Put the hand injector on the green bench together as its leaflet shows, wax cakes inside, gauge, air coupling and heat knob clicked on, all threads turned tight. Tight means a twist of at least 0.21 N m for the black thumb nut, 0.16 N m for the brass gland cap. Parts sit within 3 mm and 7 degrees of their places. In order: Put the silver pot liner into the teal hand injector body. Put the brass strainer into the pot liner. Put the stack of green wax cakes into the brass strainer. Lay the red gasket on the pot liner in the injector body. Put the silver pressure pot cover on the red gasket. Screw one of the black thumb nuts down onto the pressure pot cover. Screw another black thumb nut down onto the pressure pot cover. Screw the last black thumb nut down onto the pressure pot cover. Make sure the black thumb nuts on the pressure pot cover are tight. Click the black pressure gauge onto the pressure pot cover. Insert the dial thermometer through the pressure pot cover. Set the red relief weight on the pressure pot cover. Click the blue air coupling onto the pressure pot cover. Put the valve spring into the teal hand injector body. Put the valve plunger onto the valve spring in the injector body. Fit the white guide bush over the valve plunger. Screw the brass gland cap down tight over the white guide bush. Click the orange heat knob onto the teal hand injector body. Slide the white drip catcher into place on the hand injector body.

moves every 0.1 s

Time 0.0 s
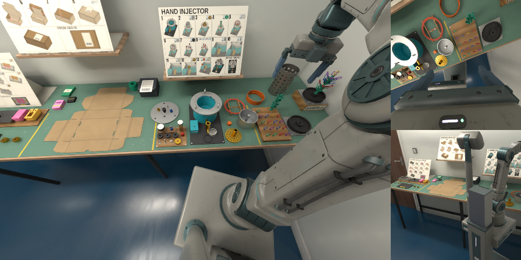C558 R588578353500600500597500475110e553520272

R500500500500500500460
R496506503500499500460
R491516507500497500460
R485529512500495500460
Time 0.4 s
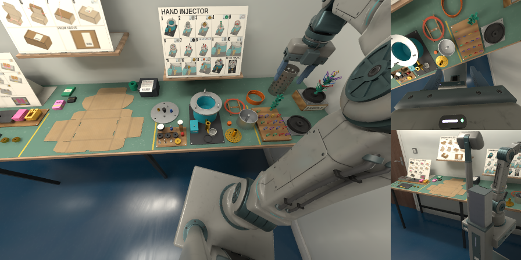C558 R585583355500600499597500477053e553520273

R480539516500494500460
R478545517500493500500
R479547516500492500500
R484546511500494500500
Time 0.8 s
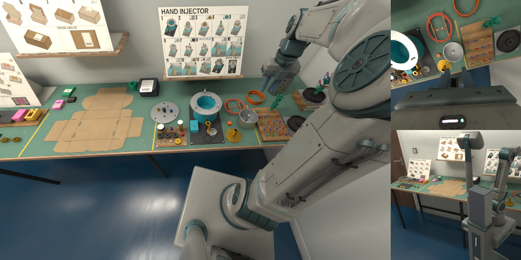C558 R576602361500600499599500488029e554521278

R490543507
R495541504
R498541502
R500541500
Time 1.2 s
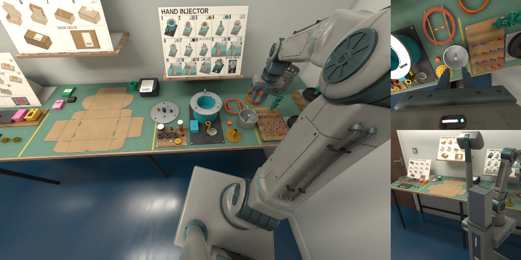C558 R574620363500600499599500489029e556523285

R500541499
R500537500
R500530500
R500519500
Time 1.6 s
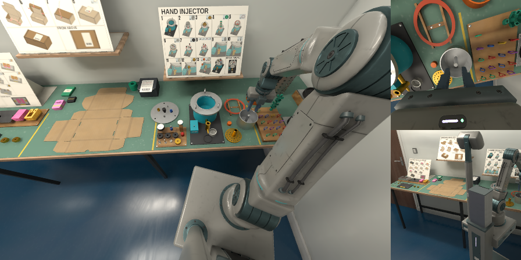C558 R574635363500600499599500489029e558526292

R500508499
hold
hold
R500501500
R500508501
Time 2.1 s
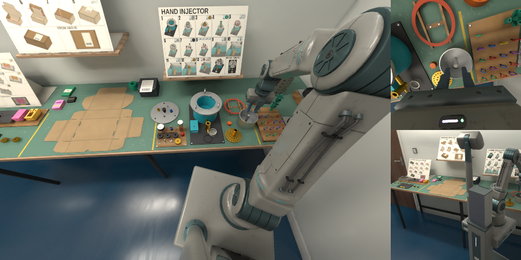C558 R574636363500600499599500489029e558526293

R501516501
R501520500
R500520499
R499519499
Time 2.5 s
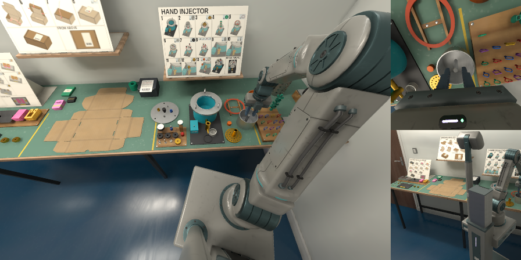C558 R574643363500600499599500489029e560528297

R500518500
R500513501
R500507500
hold
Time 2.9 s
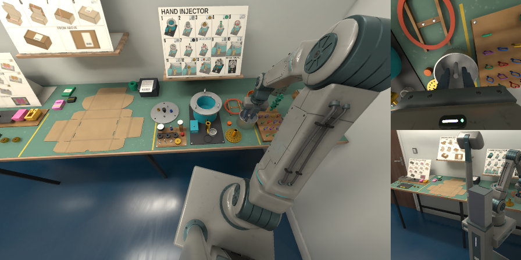C558 R574649363500600499599500489029e561530300

hold
R500500500500500500479
hold
hold
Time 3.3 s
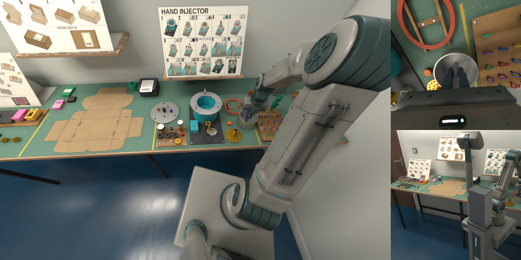C558 R574649363500600499599500489014e561530300

hold
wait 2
R500486500
R500470500
R501453500
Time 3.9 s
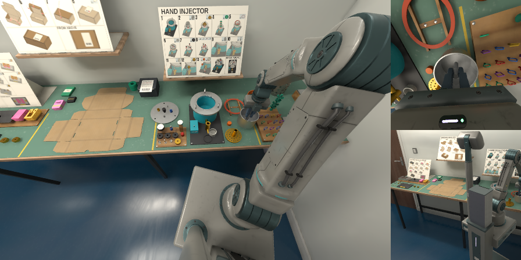C558 R574643363500600499599500489014e560528297

R499444500
R492441502
R483445505500499500500
R466459510500498500500
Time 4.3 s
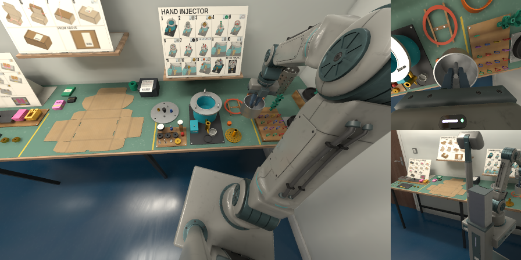C558 R571620364500600499599500489014e555523286

R452473514500498500500
R443482516500497500500
R441485516
R441487515500498500500
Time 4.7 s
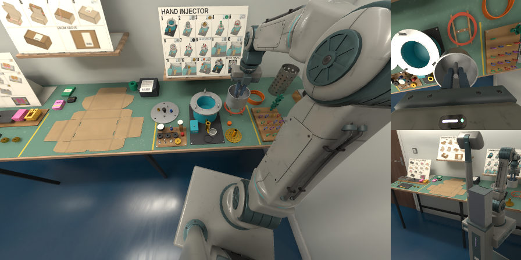C558 R549611370501600499600499493014e550523287

R441487515500497500500
R442488516500497501500
R445492515501497501500
R455507512
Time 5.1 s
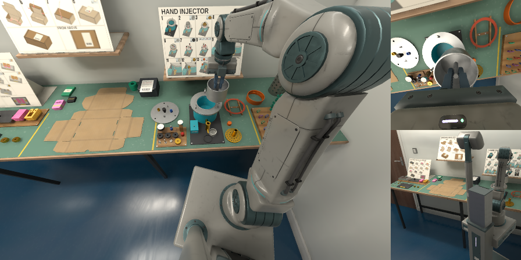C558 R524606376500600499600500497014e544526294

R469521508500499500500
R484527504
R495524501
R500513499
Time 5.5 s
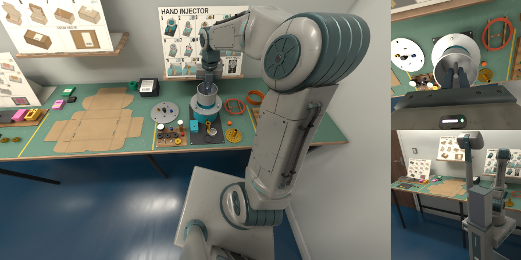C558 R515616378501600499600499498014e542529300

R501503500
hold
R500499500
R500500499
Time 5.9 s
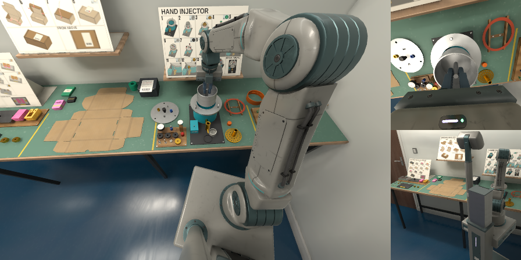C558 R515618379500600499600500498014e542529300

R501505500
R501509501
R501512501
R500512500
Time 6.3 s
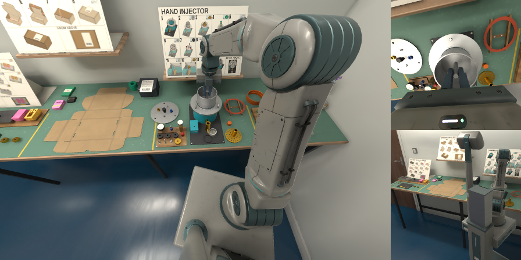C558 R515622379500600499600500498014e542530302

R500514499
R500516500
R501520500
R501523500
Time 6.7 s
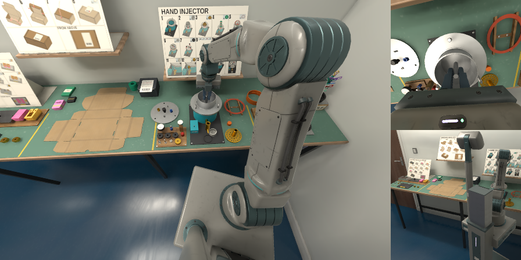C558 R516630379500600499600500498014e541531304

R500524500
R500522500
R500518499
R500511499
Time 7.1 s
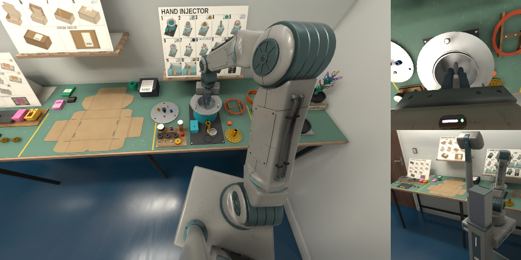C558 R515639379501600499600499498014e541534308

R500508500
R500507500
hold
hold
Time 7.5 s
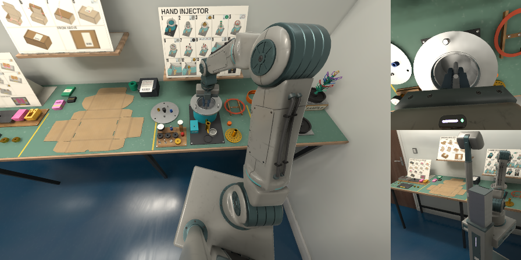C558 R515642379500600499600500498014e541535310

hold
R500499500
R500500500500500500510
R500500500500500500509
hold
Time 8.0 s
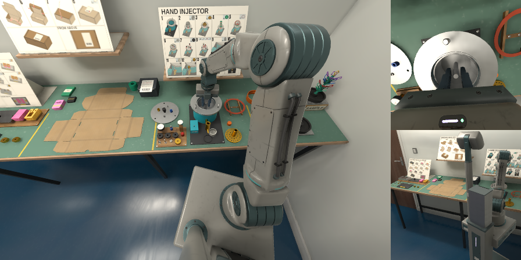C558 R515642379500600499600500498023e541535310

hold
R500498499
R500486499
R501471499
R504458497
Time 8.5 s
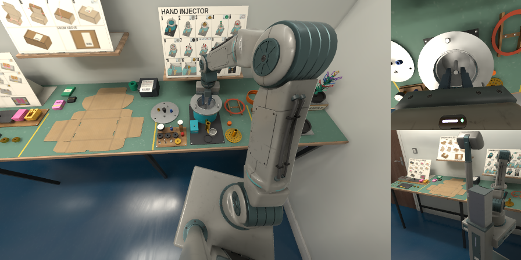C558 R515636379500600499600500498023e541533307

R508455493
R519470482
R530491471500500500512
R539508463
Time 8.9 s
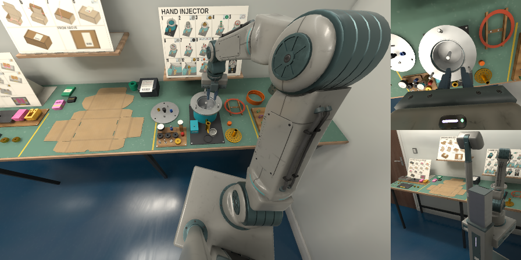C558 R523623371500600500600500498035e544526295

R542516458
R543520457
R544521457
R542521458
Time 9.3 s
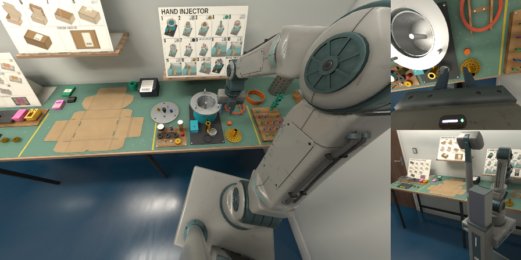C558 R541631354500600500600500498035e548522282

R538520462
R528519473
R517517484
R507510493
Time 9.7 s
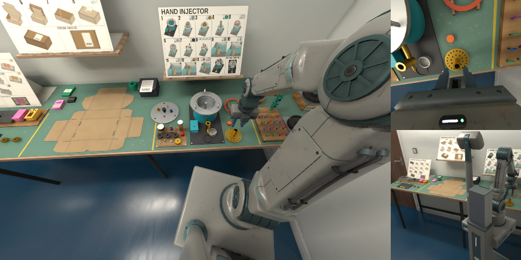C558 R553639341500600500600500498035e549520277

hold
hold
hold
R500508500
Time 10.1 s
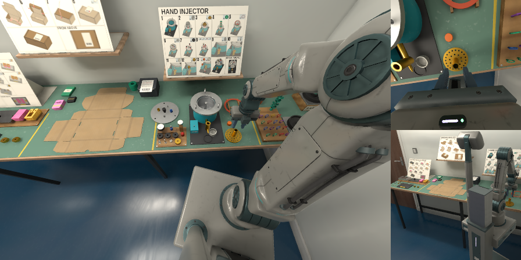C558 R554640341500600500600500498035e550520277

R500517499
R500521500
R500520500
R500519500
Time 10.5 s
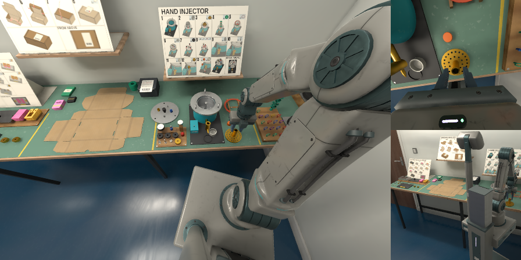C558 R554649341500600499600500498035e551522284

R500517500
R500512500
R500507500
hold
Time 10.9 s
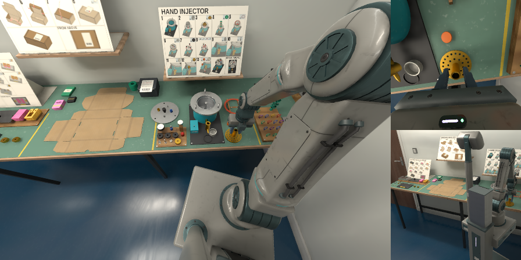C558 R554653341500600499600500498035e552524289

hold
R500500500500500500479
hold
hold
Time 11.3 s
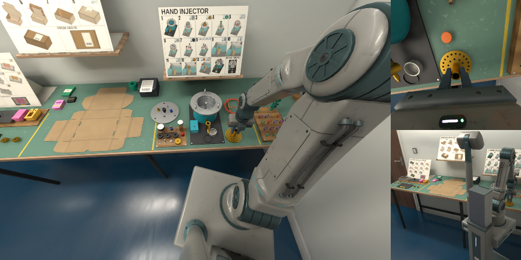C558 R554654341500600499600500498021e552524289

hold
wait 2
R500485499500500500490
R500467500
R501450500
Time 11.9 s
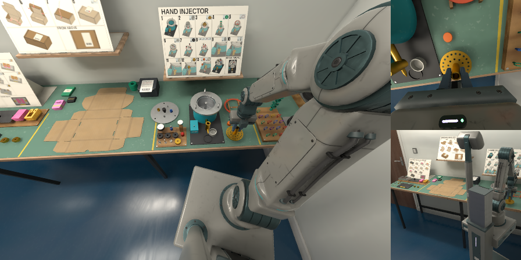C558 R554644341500600500600500498021e551522283

R500441501
R499436502
R495439505
R483455517
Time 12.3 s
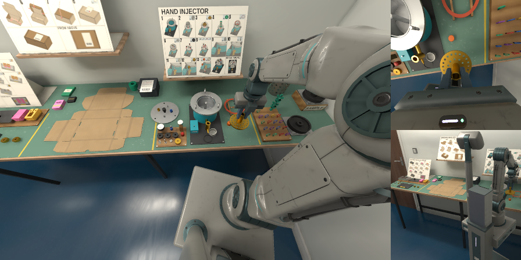C558 R552619343500600500600500497021e547519266

R471473530
R461489540
R456499544
R453503546
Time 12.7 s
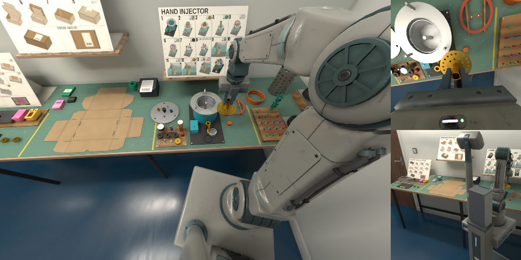C558 R536615359501600499600499497021e547520277

R453504546
R455507544
R460511539
R472516527
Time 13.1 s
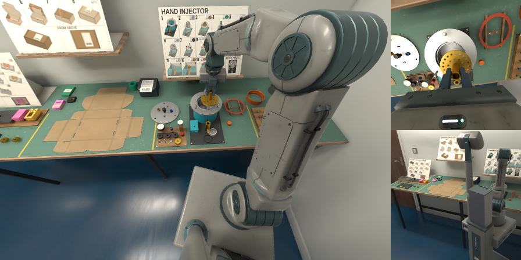C558 R518619377501600499600499498021e544527297

R486518514
R496511505
R500504501
hold
hold
